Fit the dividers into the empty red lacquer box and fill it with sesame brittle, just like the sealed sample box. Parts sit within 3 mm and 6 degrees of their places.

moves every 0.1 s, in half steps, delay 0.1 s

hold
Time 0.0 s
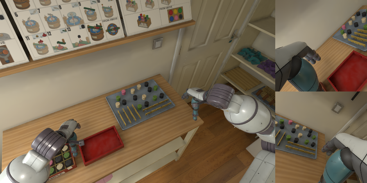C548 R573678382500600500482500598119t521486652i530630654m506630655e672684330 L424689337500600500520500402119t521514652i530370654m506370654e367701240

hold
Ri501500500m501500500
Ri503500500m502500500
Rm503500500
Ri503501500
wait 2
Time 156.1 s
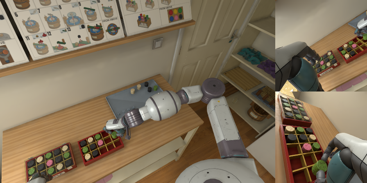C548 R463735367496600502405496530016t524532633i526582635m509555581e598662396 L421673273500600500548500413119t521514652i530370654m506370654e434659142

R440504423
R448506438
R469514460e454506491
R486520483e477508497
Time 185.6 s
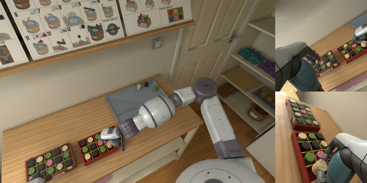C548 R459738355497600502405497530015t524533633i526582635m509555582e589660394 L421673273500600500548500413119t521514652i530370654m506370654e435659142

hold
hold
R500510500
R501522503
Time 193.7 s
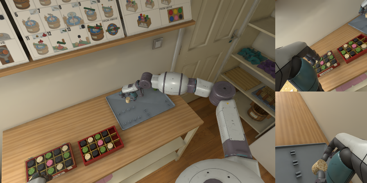C548 R483735437497600503405497530016t524532633i526581636m509556581e618669397 L421673273500600500548500413119t521514652i530370654m506370654e434660142

R453500397e475476498
R453500397e470478498
R455500398499498502500e464476497
R455500398e462476497
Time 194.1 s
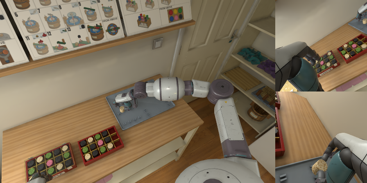C548 R472735414497600503405496530016t524532633i526581636m509556581e612663396 L421673273500600500548500413119t521514652i530370654m506370654e434660142

R455500398
R456500396
R456500400e450486495
R460502411e452484494
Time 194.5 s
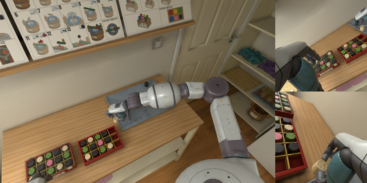C548 R464735395496600502405496530016t524532633i526581636m509556581e605660396 L421673273500600500548500413119t521514652i530370654m506370654e434660142

R467508426e452490494
R479516454
R492520479
R500514496
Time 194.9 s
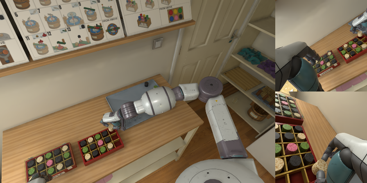C548 R458738382496600503405496530016t524532633i526581636m509556581e596658395 L421673273500600500548500413119t521514652i530370654m506370654e434660142

hold
R500500500
hold
hold
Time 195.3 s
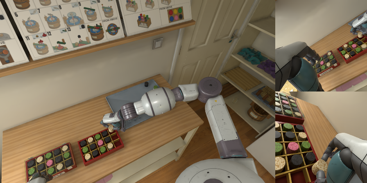C548 R458739382496600502405496530016t524532633i526581636m509556581e595660395 L421673273500600500548500413119t521514652i530370654m506370654e434660142

hold
R504510502
R504520502
R504532502
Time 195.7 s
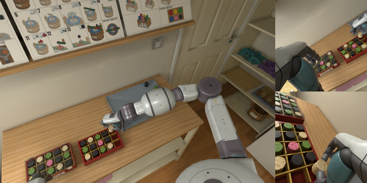C548 R458740382496600502405496530016t524532633i526581636m509556581e596660395 L421673273500600500548500413119t521514652i530370654m506370654e434660142

R502536501
R500534500
R500522500e497506501
R500512500
